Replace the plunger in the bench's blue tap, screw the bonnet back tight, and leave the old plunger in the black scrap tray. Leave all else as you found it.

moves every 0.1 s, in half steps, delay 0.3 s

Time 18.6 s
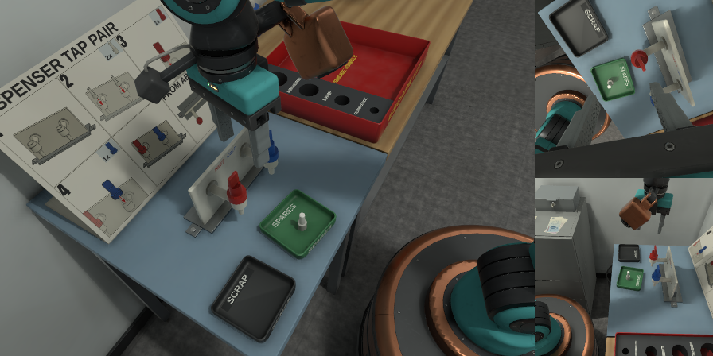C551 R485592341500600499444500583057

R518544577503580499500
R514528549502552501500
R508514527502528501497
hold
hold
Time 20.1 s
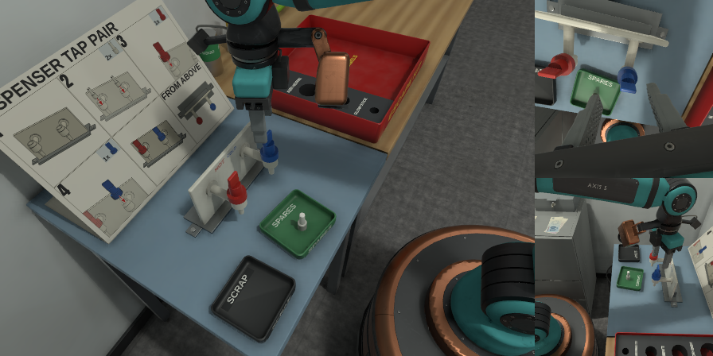C551 R489604361500600500512500599054

hold
R503510502
R504526505500502500497
R506548506
R505562507
R506570506500502500500
R504570505
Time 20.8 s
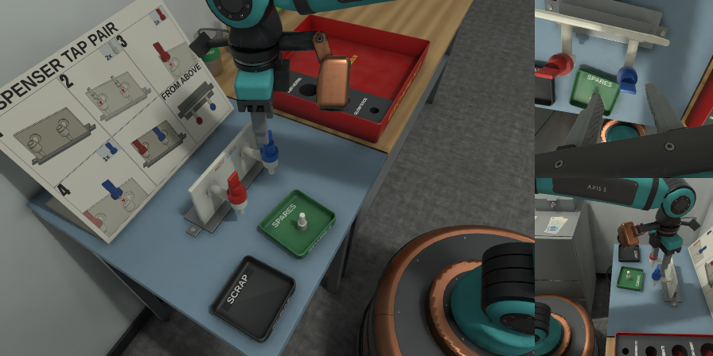C551 R490607361500600500513500599051

R503560502
R503546499
R503528499
hold
hold
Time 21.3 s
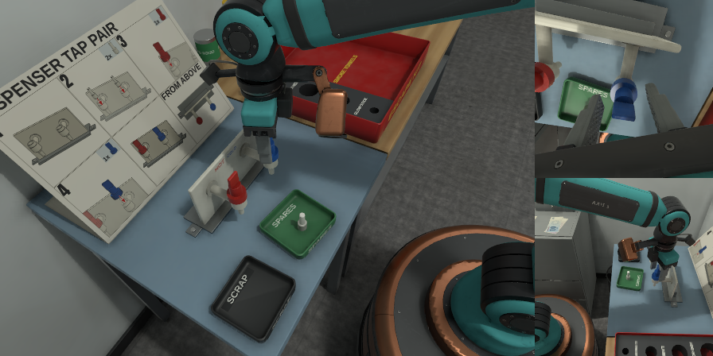C551 R490620362500600500513500599051

R500498500500500500460
R500498500500500500460
R500498500500500500460
R503498499500500500468
hold
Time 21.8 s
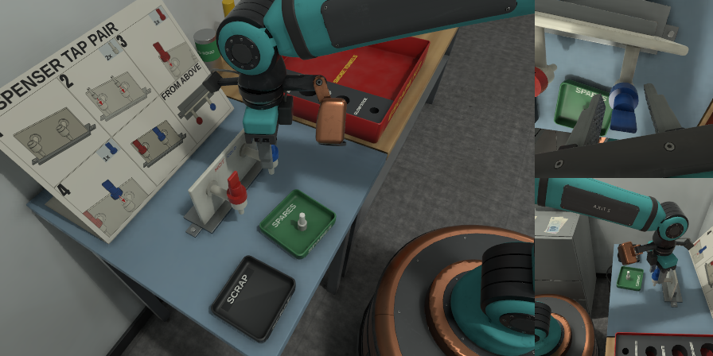C551 R490622362500600500513500599032

hold
R502498501500484500500
R502498501500464500500
R502498501500424500500
R502498501500390500500
R502498501500364500500
R502498501500352500500
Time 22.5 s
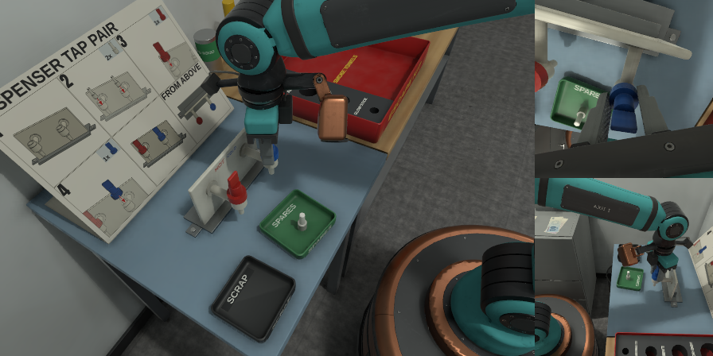C551 R490622362500600500498500600032

R502498501500350500500
R502496501500350500500
R502496501500350500500
R502496501500350500500
R502496501500350500500
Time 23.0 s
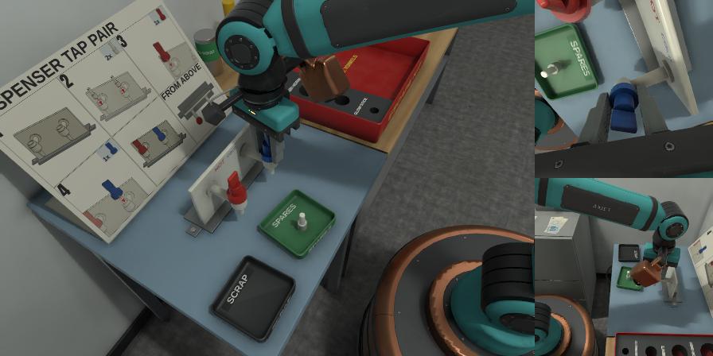C551 R490622362500600500422500562032

R500496500499350502500
R500496500499350502500
R500496500501350503500
R500496500501350503500
R500496500501348503500
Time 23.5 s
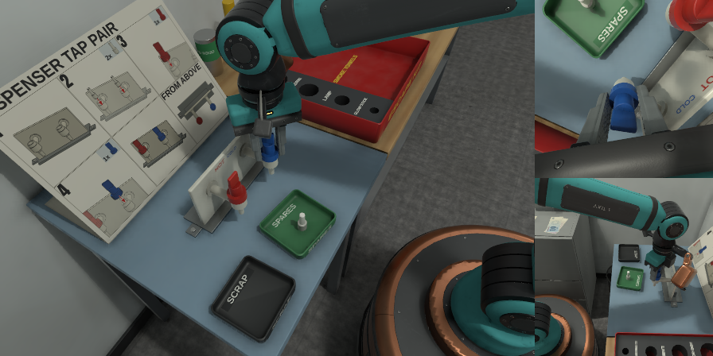C551 R490622362501600500406500465032

R500496500499348502500
R500496500499350502500
R500494500499350502500
R500494500499350502500
R500492500499350502500
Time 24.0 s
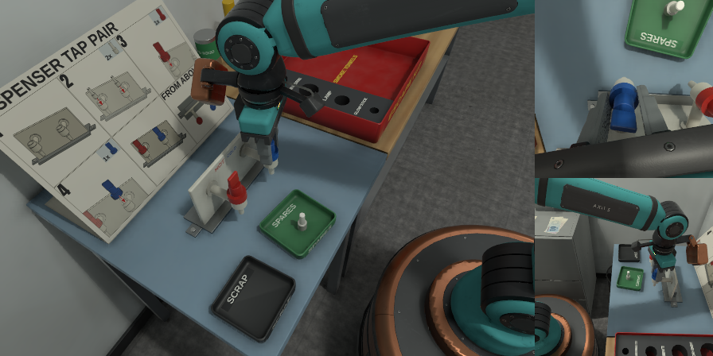C551 R490622362501600500494500400032

R500492500497350501500
R500490500498350499500
R500490500498356499500
R500490500500396500500
R500490500500440500500
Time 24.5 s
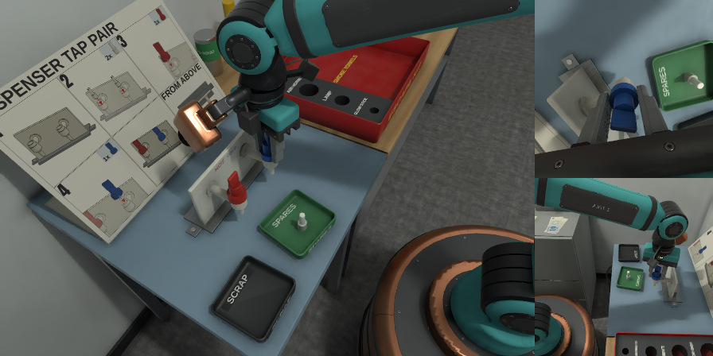C551 R490622362500600500576500436032

hold
hold
hold
hold
R501490498500500500512
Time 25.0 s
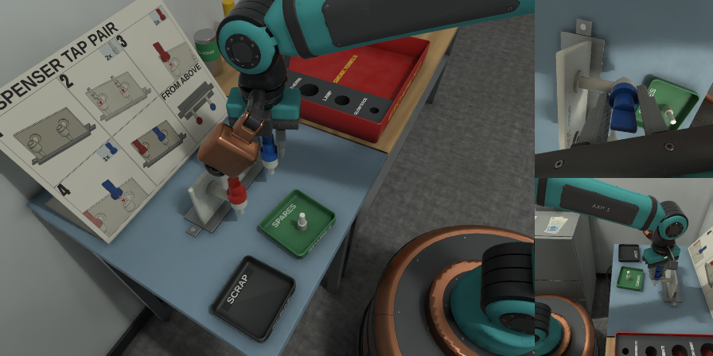C551 R490621362500600500599500487032

hold
hold
hold
R500500500500524500500
R502500501500566500500
R502500501500606500500
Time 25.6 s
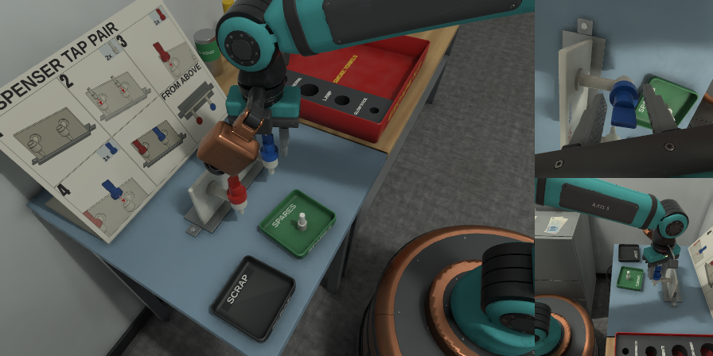C551 R490620362500600500599500487044

R503500499500630500500
R503498499500638500500
R501498498500640500500
R501498498500642500500
R501500498502642501500
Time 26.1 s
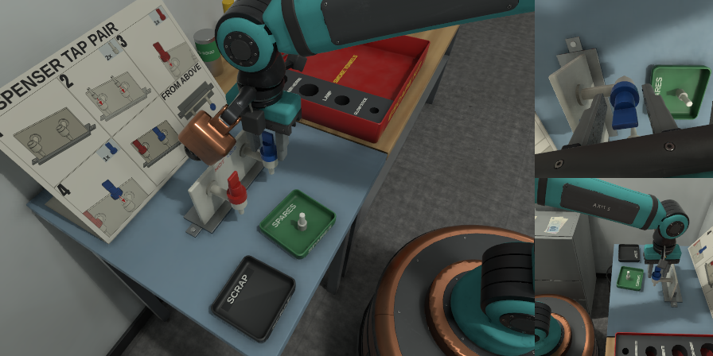C551 R490621362500600500583500445044

R503500499502642501500
R503500499502640501500
R502498501502640501500
R500498500500640500500
R500498500500642500500
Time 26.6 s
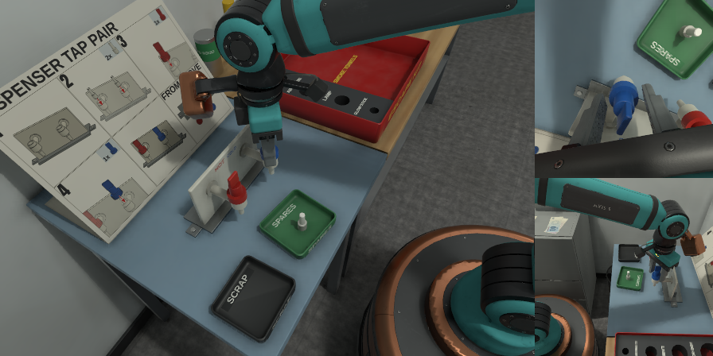C551 R490621362500600500500500400044

R501500498500642500500
R503500499500640500500
R503500499500640500500
R503498499501640498500
R501498498501642498500
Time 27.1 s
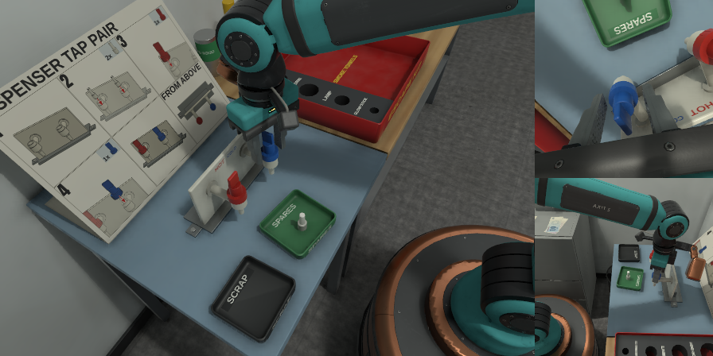C551 R490621362500600500412500453044

R501498498501642498500
R500500500500640500500
R502500501500640500500
R502500501500640500500
R503500499500642500500
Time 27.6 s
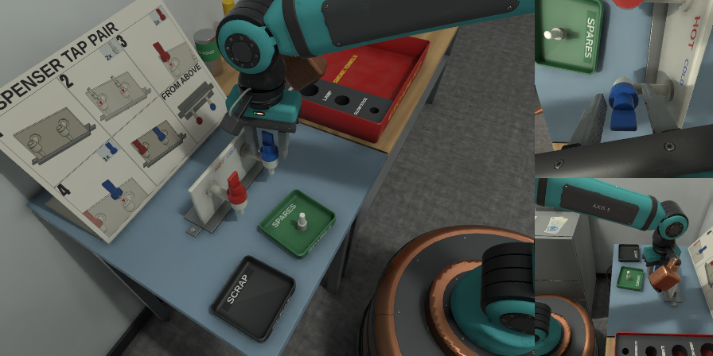C551 R490621362500600500412500547044

R501498498500642500500
R501498498500618500500
R501498498498576499500
hold
R502498501
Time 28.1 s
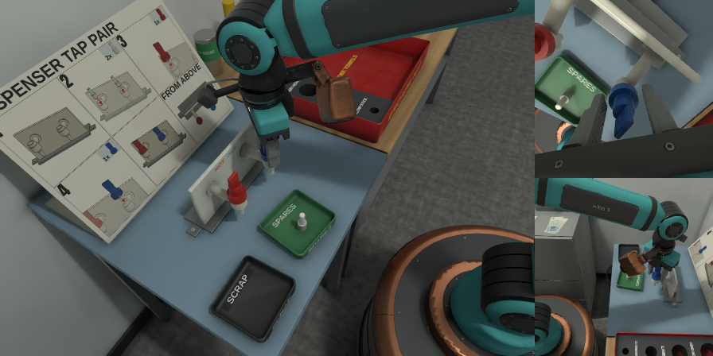C551 R490622362500600501490499599044

R502498501499500502460
R502498501499500502460
R503498499502500501467
R503498499500500500500
R503498499500474500500
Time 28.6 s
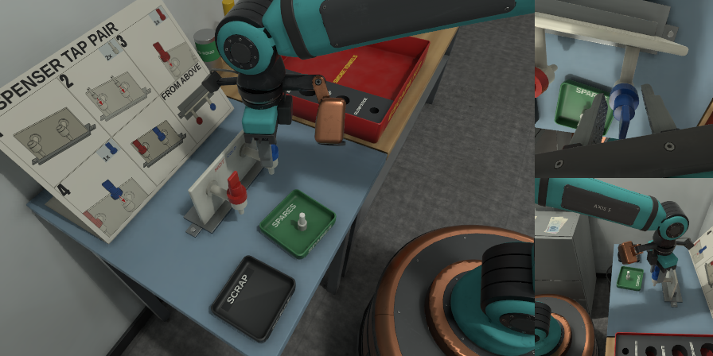C551 R490622362500600500513500599032

R503498499500430500500
R503498499500388500500
R503498499500362500500
R502498501500354500500
R502498501500352500500
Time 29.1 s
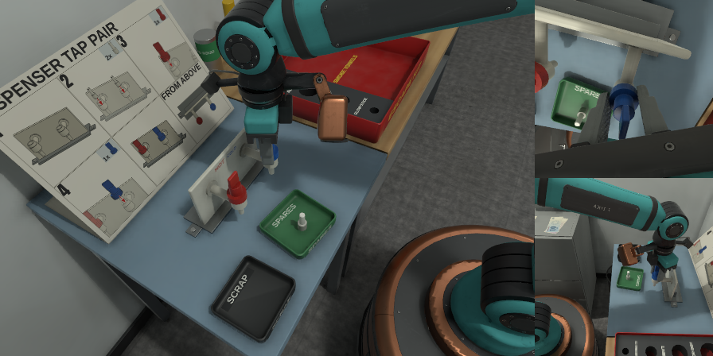C551 R490622362500600500502500600032

R502498501500350500500
R502498501500350500500
R502498501500350500500
R502498501502350501500
R502496501502350501500
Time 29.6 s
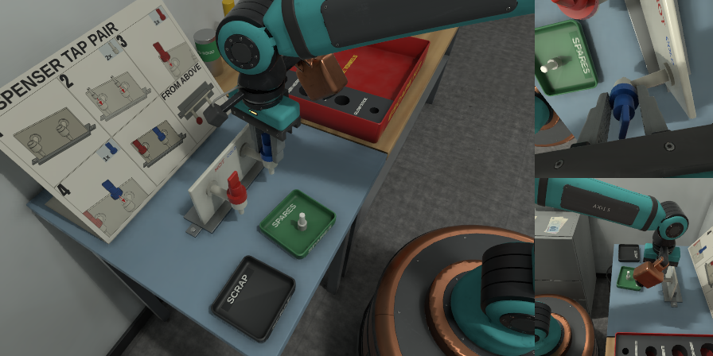C551 R490622362500600500412500548032

R502496501502350501500
R499496502500352500500
R499496502499352502500
R499496502499352502500
R499496502501350503500
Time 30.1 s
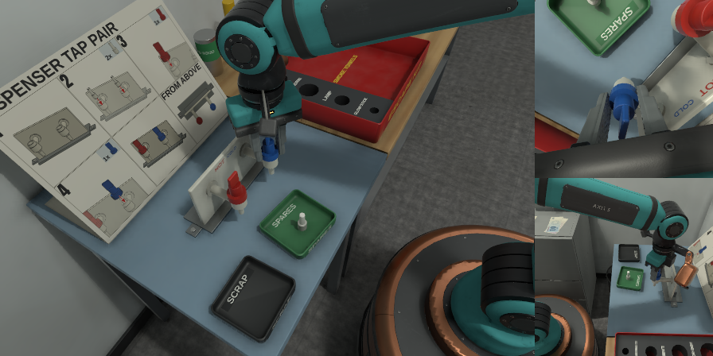C551 R490622362500600500415500448032

R500496500499350502500
R500496500499350502500
R500494500499350502500
R500494500499350502500
R500494500499350502500
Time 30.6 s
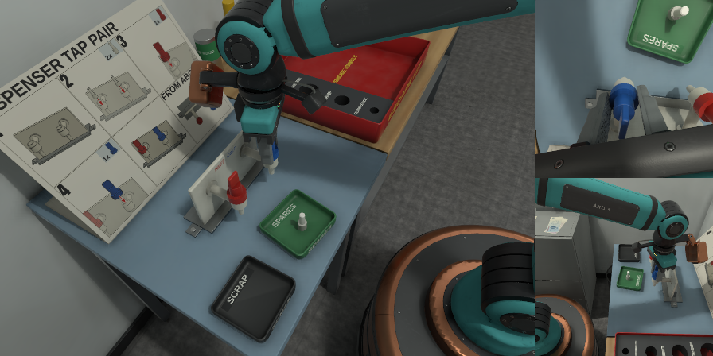C551 R490621362501600500501500400032

R500492500497350501500
R500492500497350501500
R500490500498352499500
R501490498500376500500
R501490498500420500500
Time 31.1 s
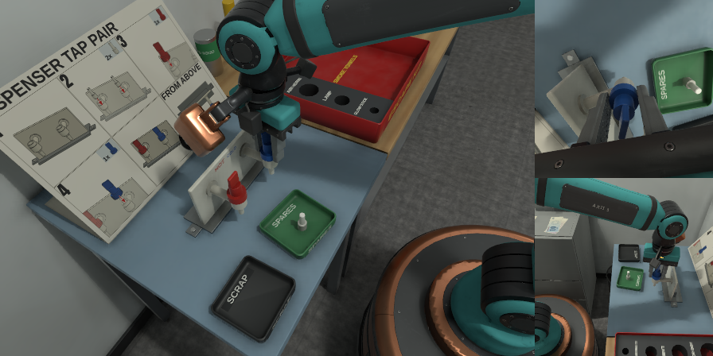C551 R490621362500600500587500451032

hold
hold
hold
hold
R501490498500500500512
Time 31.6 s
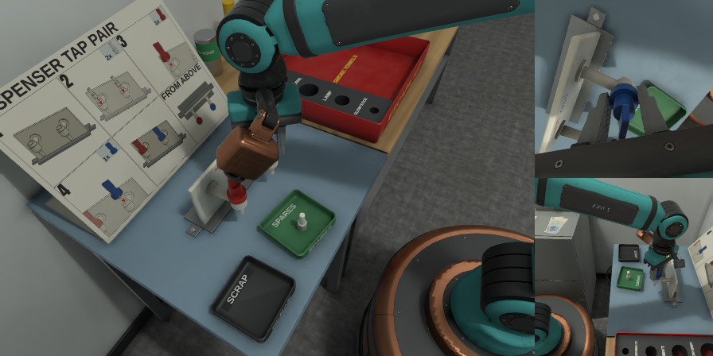C551 R490621362500600500599500513032

hold
hold
hold
R500500500500508500500
R502500501500546500500
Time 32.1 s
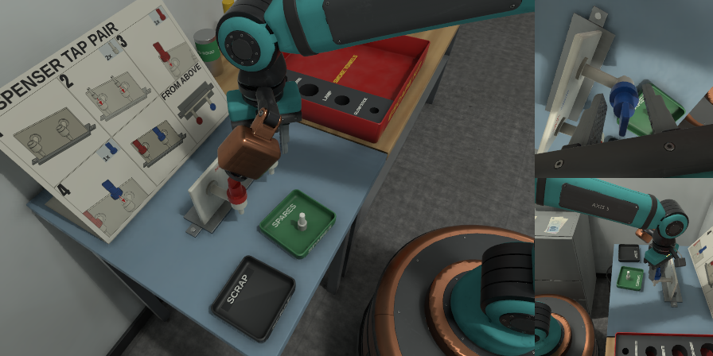C551 R490620362500600500599500514044

R503500499500590500500
R503500499500628500500
R503500499500644500500
R501498498500648500500
R501498498500650500500
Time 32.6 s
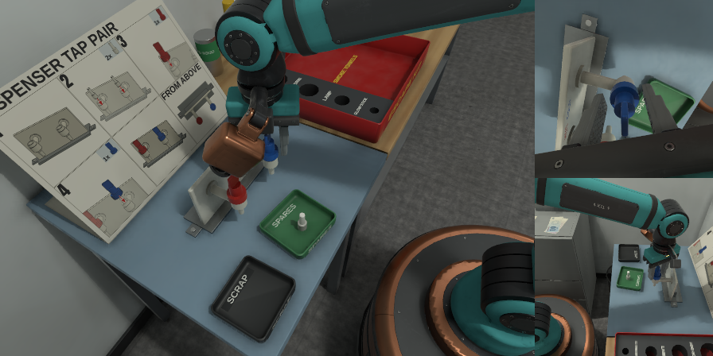C551 R490620362500600500599500486044

R501498498500650500500
R503500499502650501500
R502500501502648501500
R503498499502648501500
R502498501502648501500
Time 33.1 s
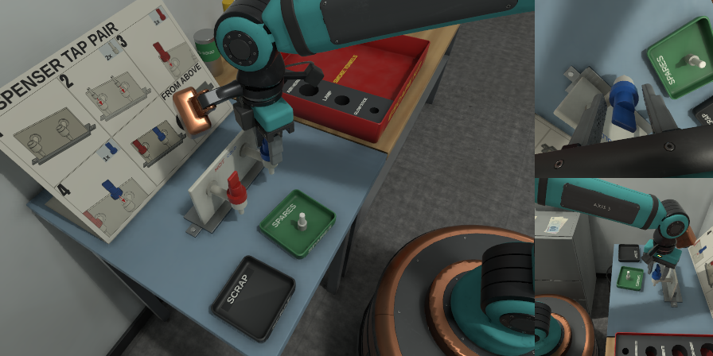C551 R490621362501600500529499404044

R501498498500650500500
R501500498500650500500
R501500498500650500500
R502498501500650500500
R502498501500648500500
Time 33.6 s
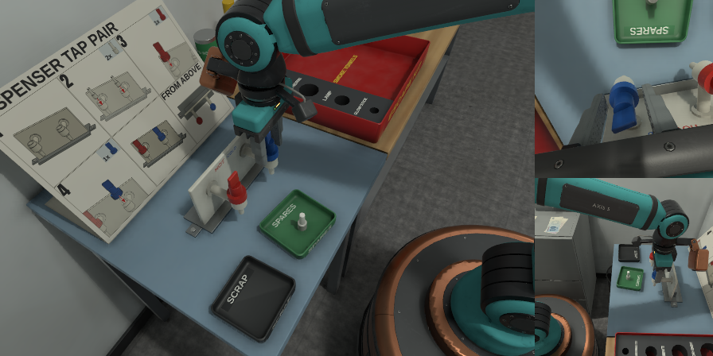C551 R490621362500600500433500426044

R502498501501648498500
R501500498501648498500
R501498498501650498500
R501498498500650500500
R503498499500650500500
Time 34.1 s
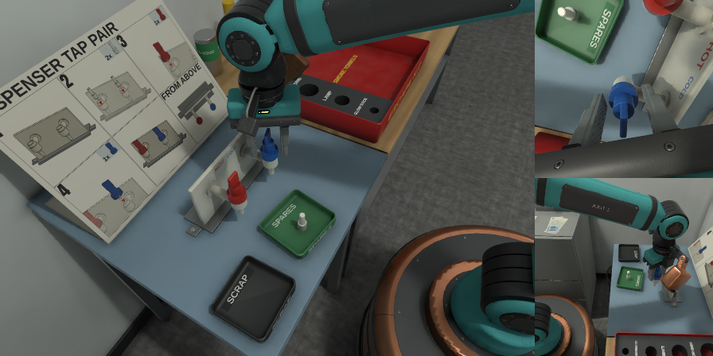C551 R490621362500600500402500520044

R502500501500650500500
R502500501500650500500
R500500500500642500500
R501498498500602500500
R501498498498558499500
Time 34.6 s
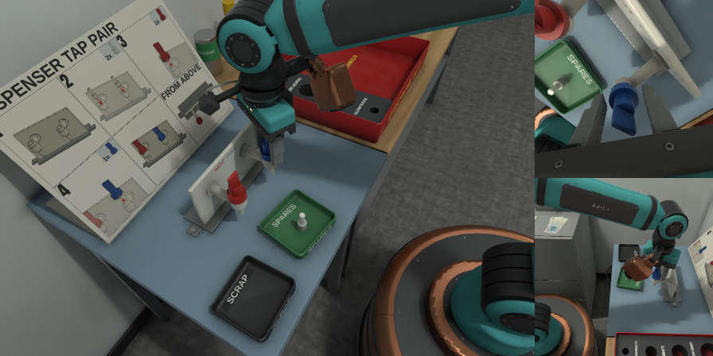C551 R490621362500600500459500591044

hold
R503498499499504502460
R503498499499500502460
R503498499500500500466
R503498499500500500500
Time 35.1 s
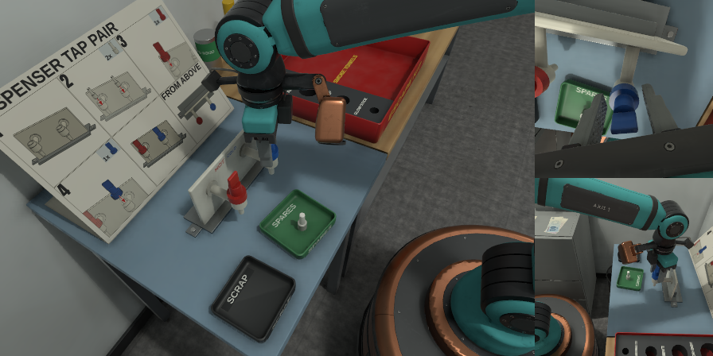C551 R490621362500600500514500599034

R503498499500492500500
R503496499500452500500
R503496499500408500500
R503496499500372500500
R503496499500356500500
R502496501500352500500
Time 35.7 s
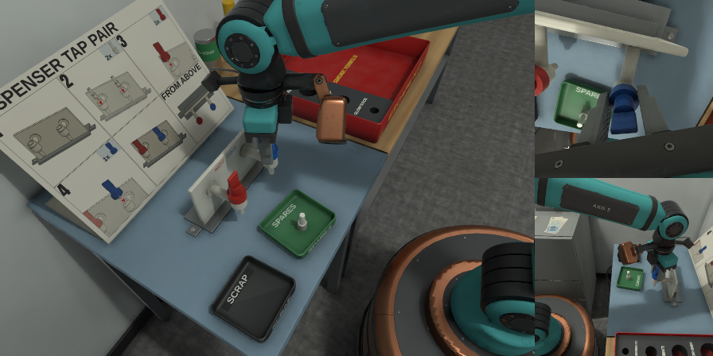C551 R490621362500600500502500600032

R502496501500350500500
R502496501500352500500
R502496501500350500500
R502496501500350500500
R502496501500350500500
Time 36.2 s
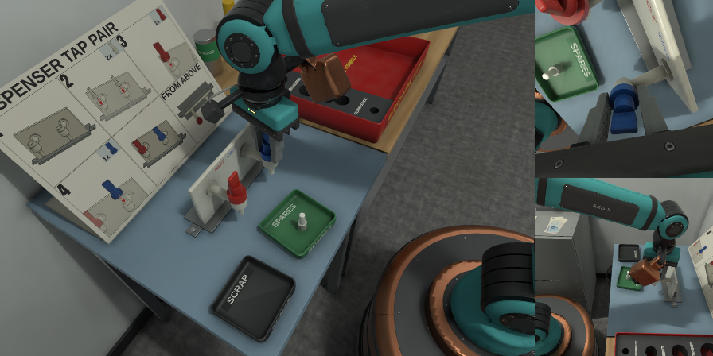C551 R490621362500600500417500556032

R501496503500352500500
R501496503502352501500
R499496502502350501500
R499496502501350503500
R499496502499350502500
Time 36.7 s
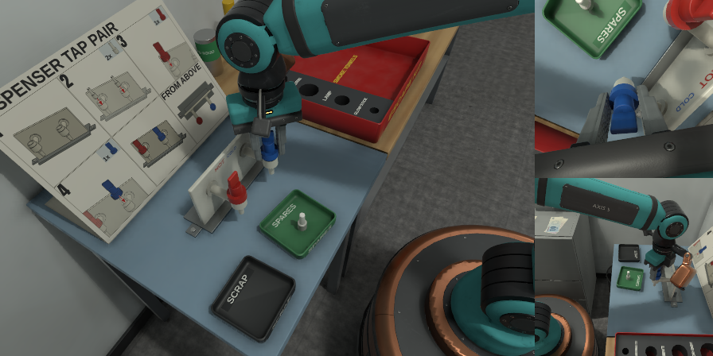C551 R490621362500600500409500458032

R499496502499350502500
R499496502499350502500
R500494500499350502500
R498494499499352502500
R498492499499352502500
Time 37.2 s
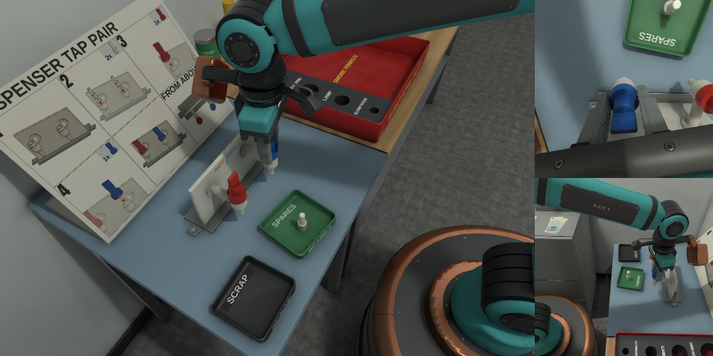C551 R490621362501600500480500402032

R498492499499352502500
R498492499499350502500
R498490499497350501500
R501490498498358499500
R501490498498396499500
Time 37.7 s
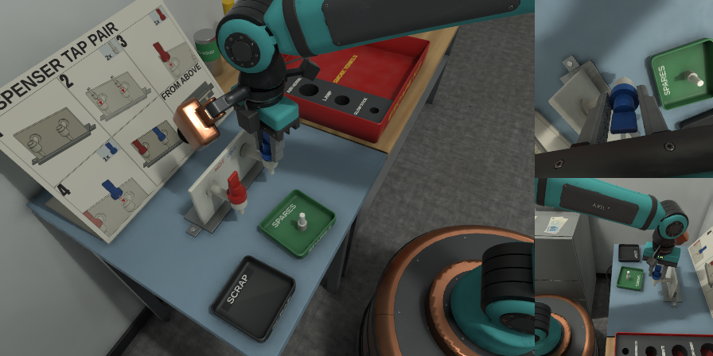C551 R490621362500600501581500441032

R501490498500442500500
hold
hold
hold
hold
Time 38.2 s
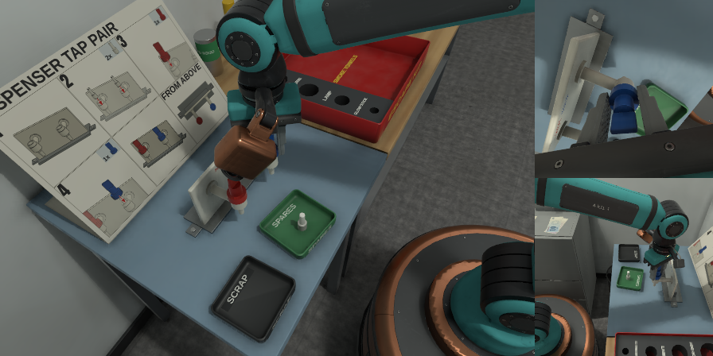C551 R490621362500600500599500513032

R501490498500500500512
hold
hold
hold
R500500500498526499500
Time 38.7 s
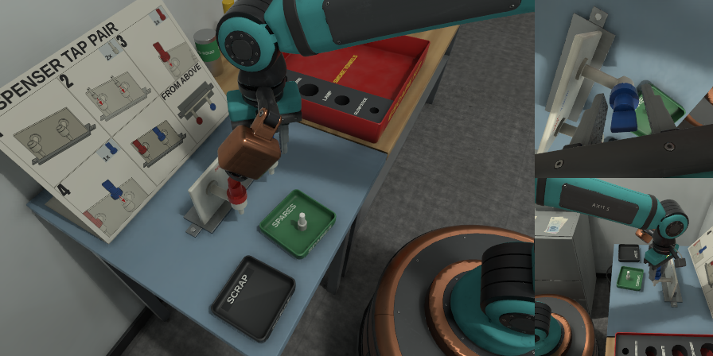C551 R490620362500600500599500515044

R503500499500570500500
R503498499500612500500
R503498499500638500500
R503498499500646500500
R503500499500648500500
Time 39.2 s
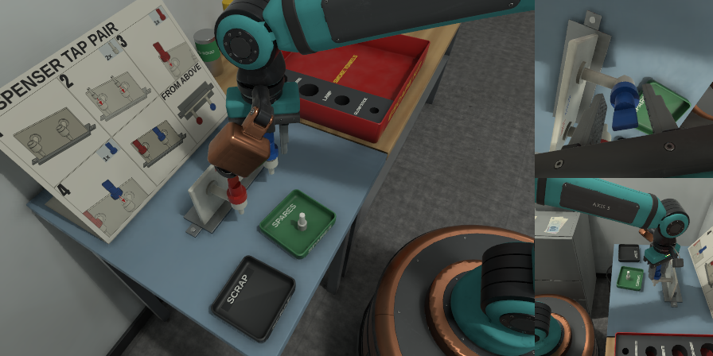C551 R490620362500600500600500495044

R503500499500650500500
R503498499502650501500
R501498498502650501500
R501498498502648501500
R501498498500648500500
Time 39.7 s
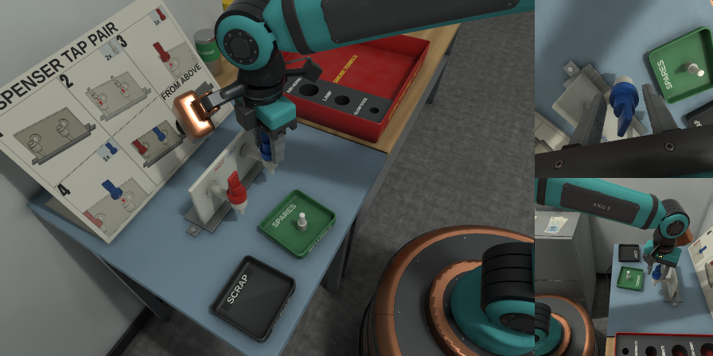C551 R490620362500600500539499408044

R503500499500650500500
R502500501500650500500
R502500501502650501500
R500498500502648501500
R501498498501648498500
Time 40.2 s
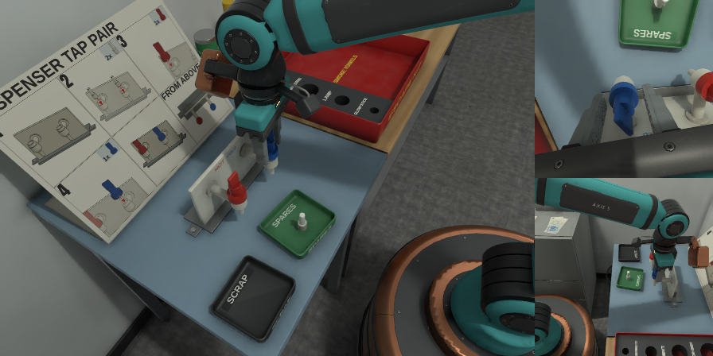C551 R490620362500600499449500414044

R501498498500650500500
R503498499500650500500
R503498499500650500500
R503498499500648500500
R500500500498648499500
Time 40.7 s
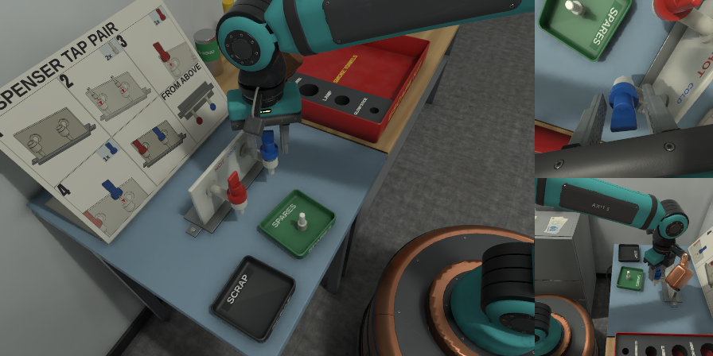C551 R490621362500600500400500500044

R500500500498650499500
R501500498498650499500
R503498499500650500500
R503498499500624500500
R503498499500580500500
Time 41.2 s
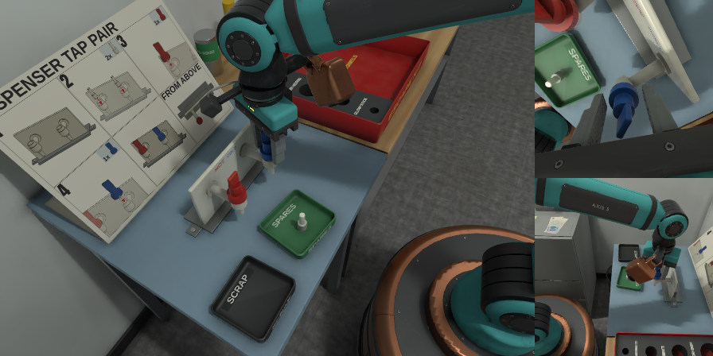C551 R490621362500600500459500591044

hold
hold
R502498501500502500460
R502498501500500500460
R502498501500500500464
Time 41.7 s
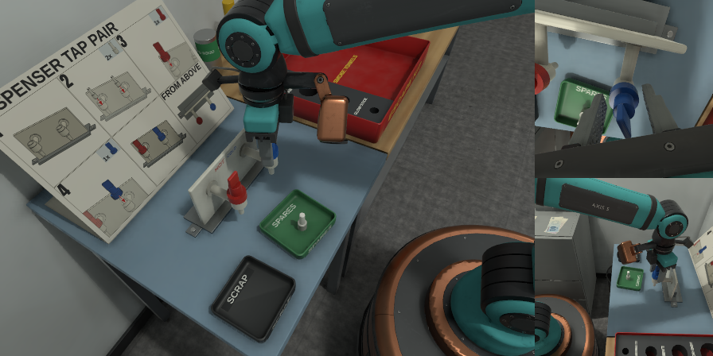C551 R490621362500600500513500599044

hold
R500498500500476500500
R500498500500434500500
R500496500500392500500
R501496498500368500500
R501496498500360500500
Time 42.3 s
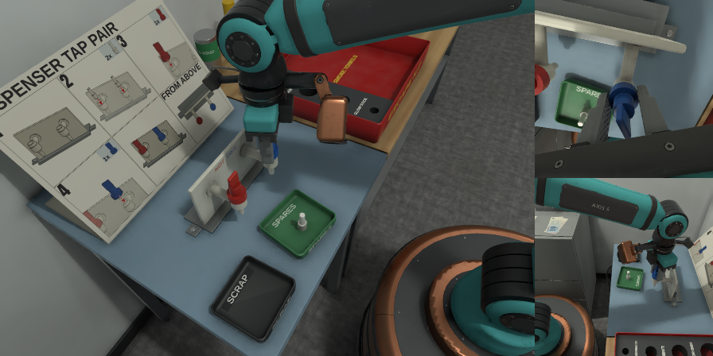C551 R490621362500600500512500599032

R501496498500358500500
R501496498500356500500
R501496498500356500500
R501496498500356500500
R503496499500356500500
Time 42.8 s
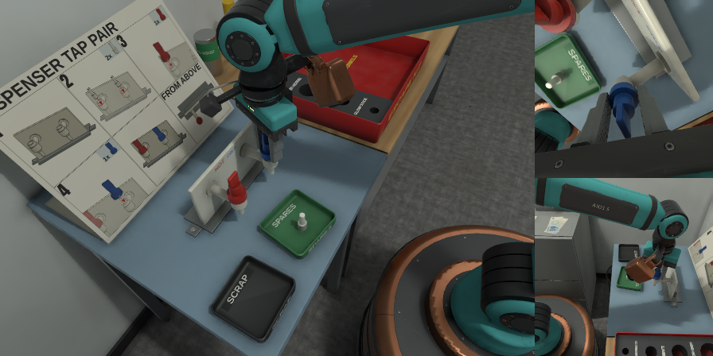C551 R490621362500600500427500569032

R503496499500356500500
R503496499500356500500
R504496498500356500500
R504496498500356500500
R504496498500356500500
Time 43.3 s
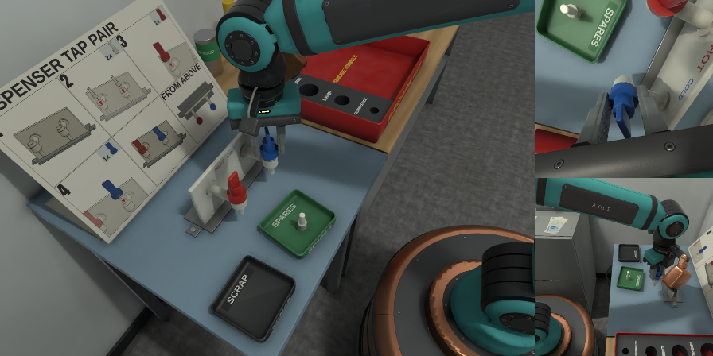C551 R490621362500600500403500477032

R504496498500356500500
R504496498500356500500
R503496499500356500500
R503494499500356500500
R504494500500356500500
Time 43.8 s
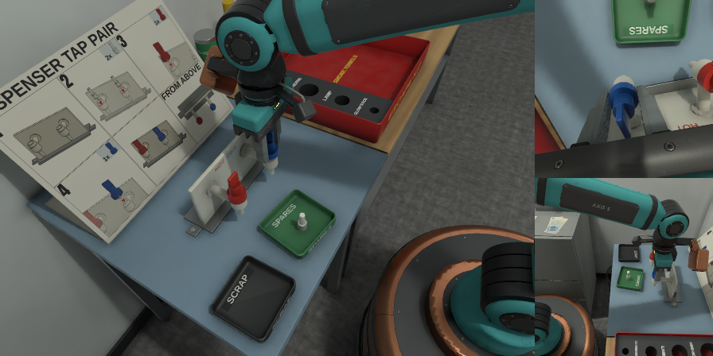C551 R490621362500600500457500410032

R504492500500356500500
R504492500500356500500
R504490500500356500500
R504490500500356500500
R503490499500380500500
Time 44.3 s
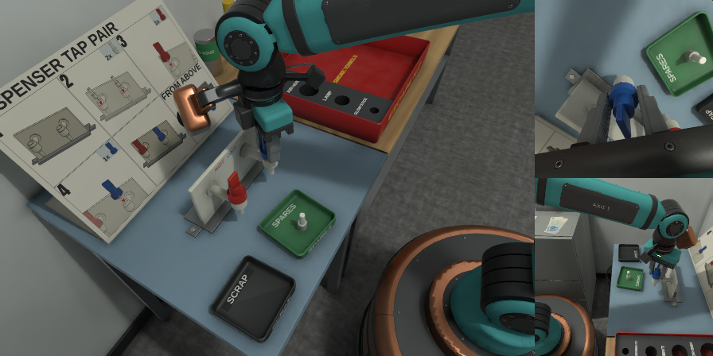C551 R490620362500600500553500415032

R502496501500424500500
R500498500
hold
hold
hold
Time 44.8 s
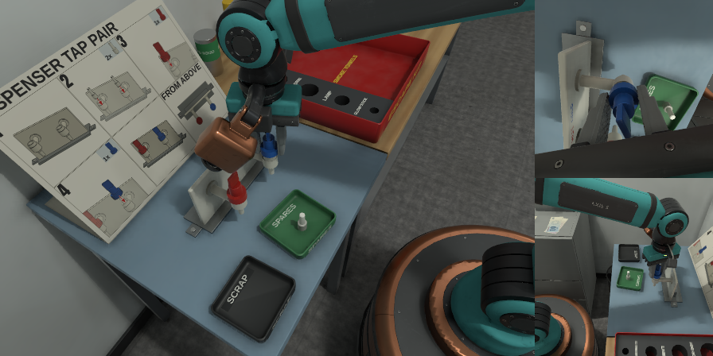C551 R490619362500600500599500487032

R503480499
R505460498
R521440500500506500500
R541438500500516500500
R575462501500532500500
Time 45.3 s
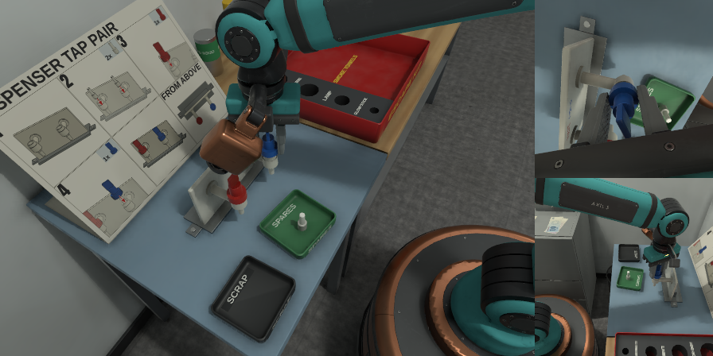C551 R490619362500600500600500491032

R602494503500544500500
R621526502500550500500
R624548504500552500500
R614570502501548498500
R597588502501542498500
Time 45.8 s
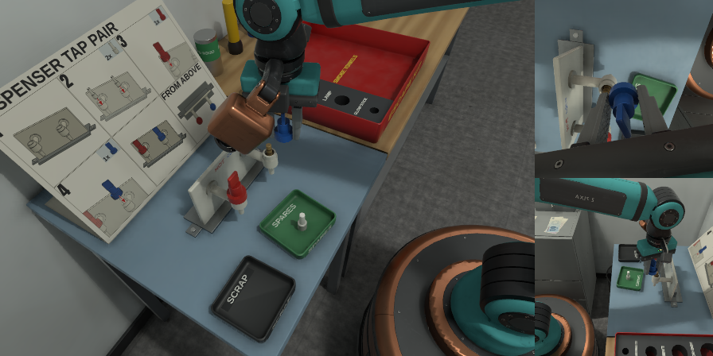C551 R502611363500600500597500475032

R571604501501530498500
R548614500500520500500
R529610498
R514598499
R507574499
